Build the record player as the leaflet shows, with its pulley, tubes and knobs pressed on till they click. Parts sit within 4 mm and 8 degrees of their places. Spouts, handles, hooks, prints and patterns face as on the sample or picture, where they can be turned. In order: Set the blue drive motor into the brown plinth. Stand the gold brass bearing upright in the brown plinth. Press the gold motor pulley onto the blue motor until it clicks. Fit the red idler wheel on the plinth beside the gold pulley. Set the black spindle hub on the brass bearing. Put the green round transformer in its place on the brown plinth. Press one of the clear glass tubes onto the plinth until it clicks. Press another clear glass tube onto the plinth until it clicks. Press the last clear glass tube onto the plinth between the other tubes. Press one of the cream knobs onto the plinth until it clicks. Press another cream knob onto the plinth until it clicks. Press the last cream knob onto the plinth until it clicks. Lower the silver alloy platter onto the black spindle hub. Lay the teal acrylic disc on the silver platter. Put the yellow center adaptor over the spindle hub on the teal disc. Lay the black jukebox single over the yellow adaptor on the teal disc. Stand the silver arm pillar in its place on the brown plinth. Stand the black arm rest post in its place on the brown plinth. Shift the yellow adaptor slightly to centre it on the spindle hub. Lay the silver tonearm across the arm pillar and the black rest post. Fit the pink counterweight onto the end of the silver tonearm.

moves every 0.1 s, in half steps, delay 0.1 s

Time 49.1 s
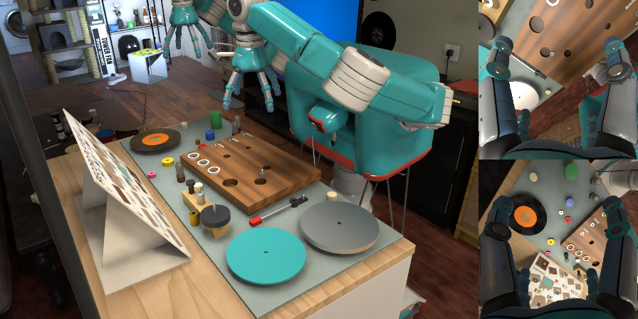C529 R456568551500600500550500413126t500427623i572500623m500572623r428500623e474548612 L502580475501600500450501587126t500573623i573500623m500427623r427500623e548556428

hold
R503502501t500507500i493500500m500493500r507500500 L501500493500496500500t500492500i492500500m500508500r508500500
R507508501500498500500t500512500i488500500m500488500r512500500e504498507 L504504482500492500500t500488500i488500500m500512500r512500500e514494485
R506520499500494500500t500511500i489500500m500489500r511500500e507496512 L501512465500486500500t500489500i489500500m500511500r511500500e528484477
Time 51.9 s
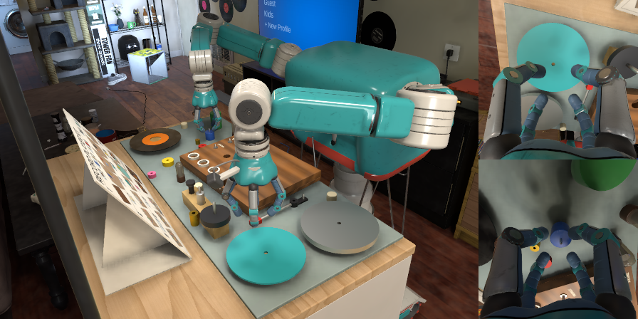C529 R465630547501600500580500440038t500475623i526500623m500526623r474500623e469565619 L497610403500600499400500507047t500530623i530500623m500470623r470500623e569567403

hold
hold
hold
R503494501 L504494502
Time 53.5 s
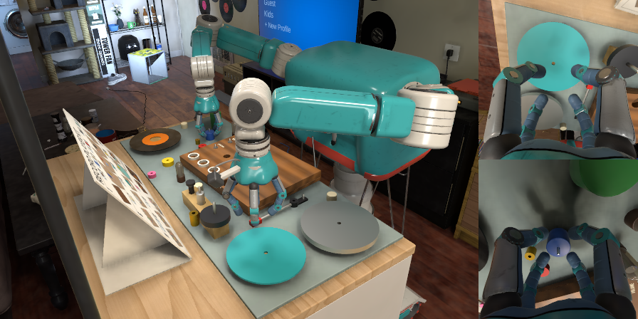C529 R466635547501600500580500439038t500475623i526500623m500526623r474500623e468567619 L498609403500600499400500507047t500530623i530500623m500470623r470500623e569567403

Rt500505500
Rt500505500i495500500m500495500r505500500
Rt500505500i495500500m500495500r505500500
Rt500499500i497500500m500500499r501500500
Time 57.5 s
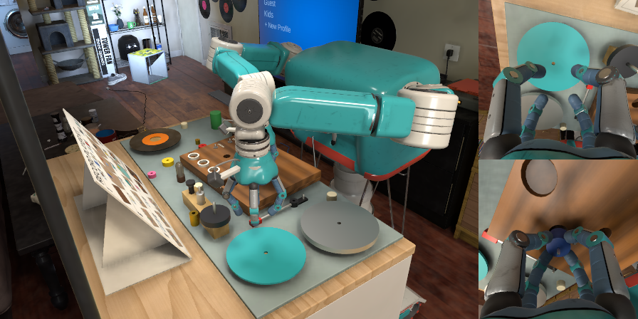C529 R503625463500600500589500545025t500482623i519500623m500520623r481500623e484569533 L497609403500600499400500507047t500530623i530500623m500470623r470500623e569567403

R502506499
R501506502
R501506502
R501506502
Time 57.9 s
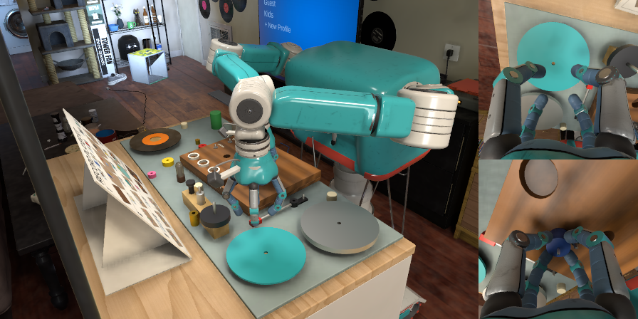C529 R503627463500600500589500545025t500482623i519500623m500520623r481500623e484570533 L497609403500600499400500507047t500530623i530500623m500470623r470500623e569567403

R503506501
R503506501
R501506502
R501506502
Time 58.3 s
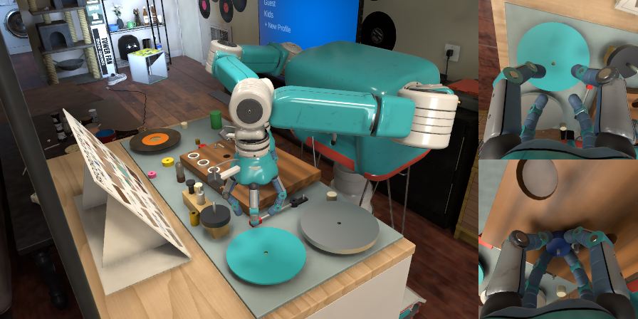C529 R503629463500600500589500545025t500482623i519500623m500520623r481500623e483571533 L497609403500600499400500507047t500530623i530500623m500470623r470500623e569567403

R500506500
R502506499
R501496502
R503496501
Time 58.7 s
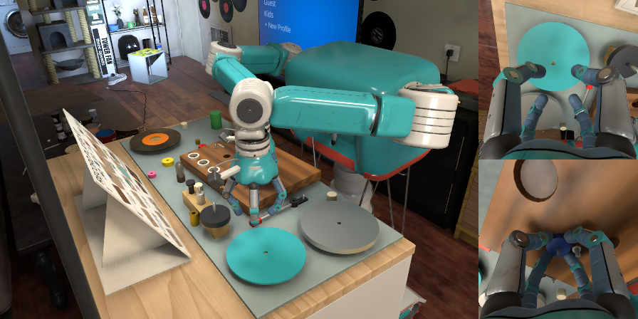C529 R502631463500600500589500545025t500482623i519500623m500520623r481500623e483572533 L498609403500600499400500507047t500530623i530500623m500470623r470500623e569567403

hold
hold
hold
hold
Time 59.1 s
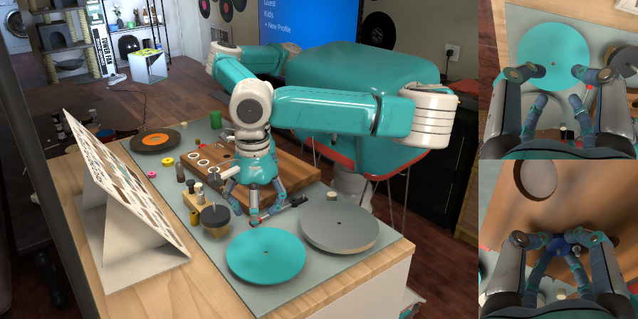C529 R503631463500600500589500545025t500482623i519500623m500520623r481500623e483572533 L498609403500600499400500507047t500530623i530500623m500470623r470500623e569567403

hold
Lt500502501i505500501m500497501r495500501
Lt500513503i518500503m500486503r482500503
Lt500529503i542500499m500471503r458500499
Rm500482492r519500490 Lt500534500i552500491m500464500r448500491
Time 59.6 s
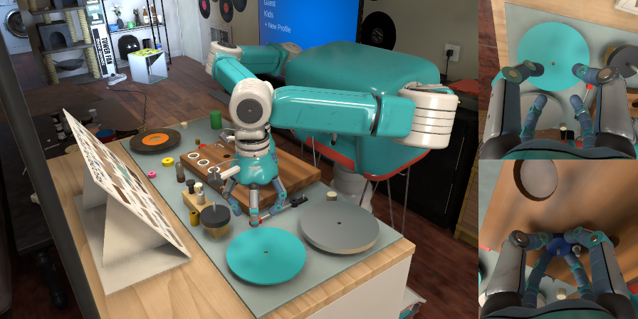C529 R503631463500600500589500545025t500482623i519500623m500520623r481500623e483572533 L497609403500600499400500507055t500535625i536500625m500466625r464500625e569567403

Lt500528496i542500486m500470496r458500486
Lt500516496i523500489m500483496r477500489
Li511500493r489500493
Li509500493r491500493
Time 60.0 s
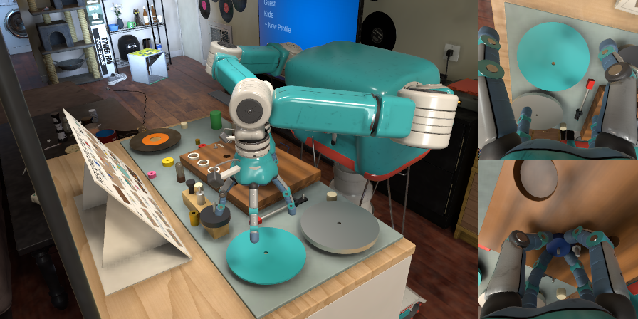C529 R503631463500600500589500545025t500482623i519500623m500520623r481500623e483572533 L497609403500600499400500507126t500572623i589500614m500429624r411500614e569567403

Rt500513494r518500491
Rt500506497i491500496m500491496r509500496
Rt500499500i500500501m500500501r500500501 Lt500499500i503500497r497500497
Rt500498500i502500500m500502500r499500500
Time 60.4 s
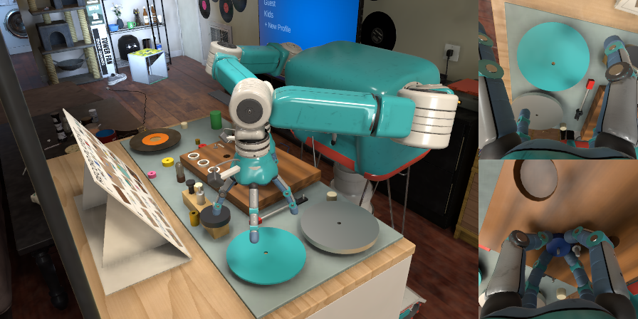C529 R503631463500600500589500545026t500481623i519500623m500520623r480500623e483572533 L497609403500600499400500507126t500573623i594500610m500428623r406500610e569567403

Rt500498500i503500500m500503500r497500500
Rt500497499i503500499m500503499r496500499 Li503500497r497500497
Rt500497500i503500500m500503500
Rt500497500m500502500
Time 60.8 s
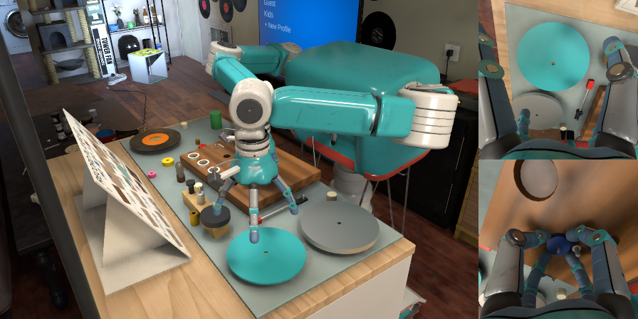C529 R503631463500600500589500545032t500478623i523500623m500523623r477500623e483572533 L497609403500600499400500507126t500572623i594500610m500428623r406500611e569567403

Ri502500500 Li502500498m500501500r498500498
R501490502t500498500m500501500 L499496503499502503500t500490500m500509500
R501474502 L497496506498504505500t500488500m500512500
R495452512 L493498511498510505500t500489500m500511500
R486432528m500499500 L487500517498518505500t500492500m500510500
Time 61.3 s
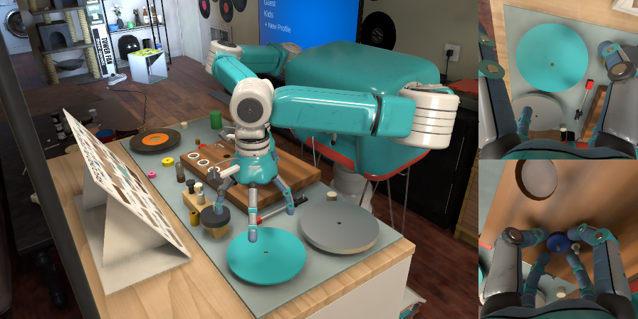C529 R502627463500600500589500545037t500475623i525500623m500525623r475500623e483569534 L497609403498600499400498510111t500562623i594500611m500438624r407500611e570567403

R473434554t500504500i496500500m500495500r504500500 L479502523497524506500t500494500m500511500
R461450577 L474504526497528506500t500495500m500511500
R452470589t500504500 L472506527497530506500t500495500m500511500
R450484595500500500500t500503499i495500498m500494498r505500498 L472506527496530505500t500493500m500511500
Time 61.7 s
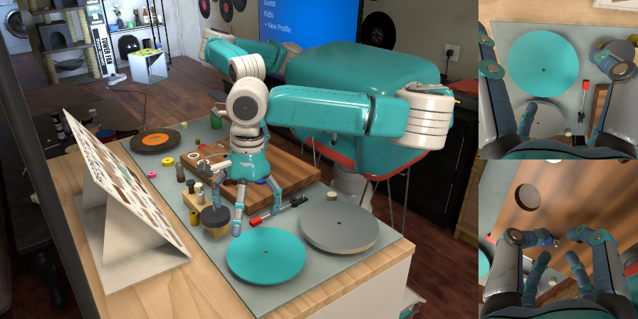C529 R497616474500600500589500545031t500477623i523500623m500522623r478500623e477564544 L492610408494600498403494525093t500555623i594500611m500449624r407500611e567567404

R450488595t500499500i499500500m500499500r499500500 L472506527494528506500t500492500m500511500
R450488595t500504499i494500498m500493498r506500498 L471504530495528507500t500492500m500512500
R450490595501500502500t500508497i489500496m500489495r511500496 L473504529495530507500t500493500m500512500
R450490595t500510496i486500494m500486493r514500494 L472506527494530506500t500493500m500513500
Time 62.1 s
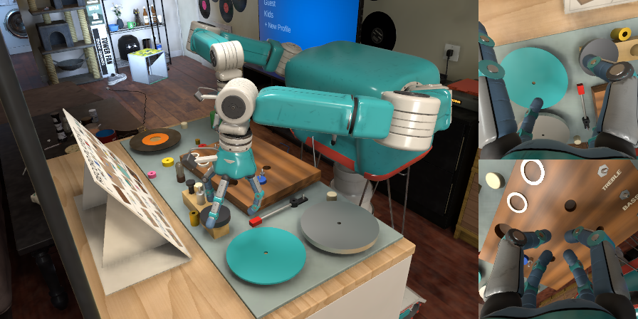C529 R485613494500600500589500545025t500479622i519500622m500518622r480500622e467562565 L486612413489599496412492546071t500546624i594500611m500462624r407500611e563569406

R450490595t500497501i505500502m500507502r495500502 L474506526494528506500t500488500m500513500
R451490592t500493503 L472506527494528506500t500488500m500513500
R458490584 L474506526494530506500t500487499m500507499
R464492571i505500502m500505502 L472506527493530504500t500487499m500505499
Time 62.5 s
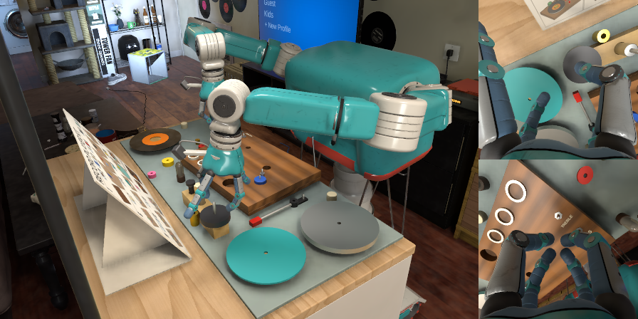C529 R473612517500600500589500545023t500481622i518500622m500518622r482500622e463563592 L478614420483598495427491567040t500532624i594500611m500478624r407500611e558570410

R473496550r498500501 L473504529491528505500t500494500m500503499
R484498529 L473504529492528507500t500493497i501500499m500515494r498500499
R494498515 L474506526492530507500t500497500i503500498m500501500r497500497
L474506526491530505500t500497501
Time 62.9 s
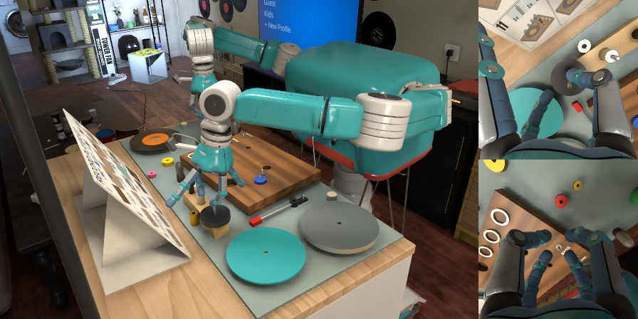C529 R468611527500600500589500545028t500479623i520500623m500521623r479500623e463564600 L472616426478597494444492582021t500521622i593500611m500487621r406500611e553572413

L472506527491528505500r498500498
L472506527491528505500t500495498i500500499m500507497r500500501
L474510526491526505500t500499500i501500499m500499501r499500500
L477518524491524505500m500498501
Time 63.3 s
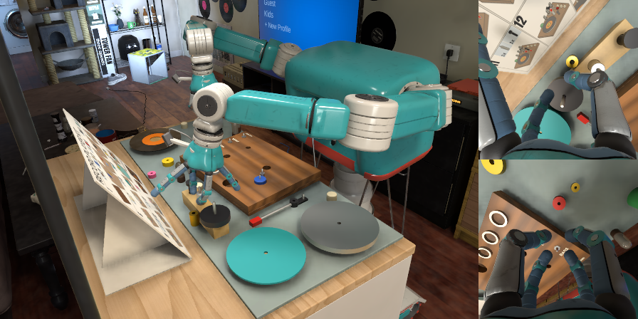C529 R467611527500600500589500545028t500479623i520500623m500521623r479500623e463564600 L466618431474596493461496592021t500518623i595500609m500484622r404500608e550573416

L483526519491520505500t500501501
L489534513494514506500
L495532507497506506500
L499522503497502506500m500499500
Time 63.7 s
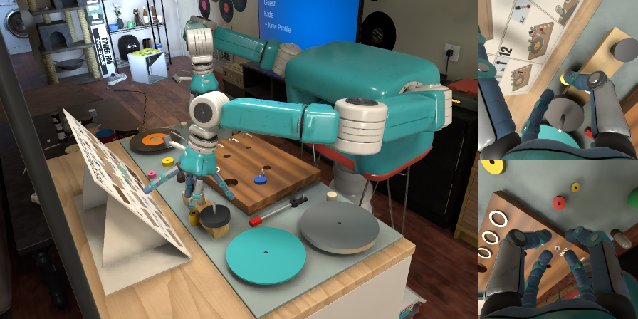C529 R467611527500600500589500545028t500479623i520500623m500521623r479500623e463564599 L462624435469595492475500597022t500518623i597500608m500483623r404500608e547576418

L501508502498500505500
hold
L503498501
hold
